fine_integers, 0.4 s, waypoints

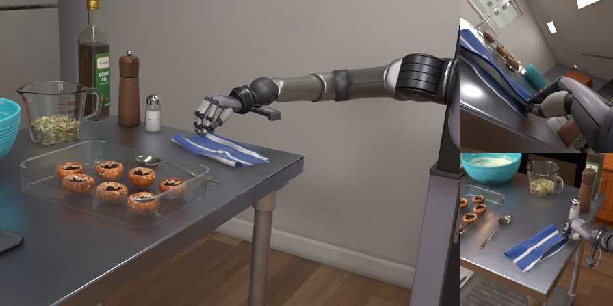R 394 -550 952, 61 -22 -76, 71 -26 65, 0, tips 12 32 106, 19 40 105, 3 39 106, -10 38 102. Camera 1538 162 1328, -83 -47 -30, -50 86 5
39441,-54966,95190,20526,14439,5319,0,1204,3181,10565,1853,4025,10481,328,3874,10606,-1036,3802,10243

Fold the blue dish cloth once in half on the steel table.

39373,-54973,94955,20345,14286,5476,0,1332,4704,10060,1692,3476,10297,381,3463,10393,-1035,3870,10240
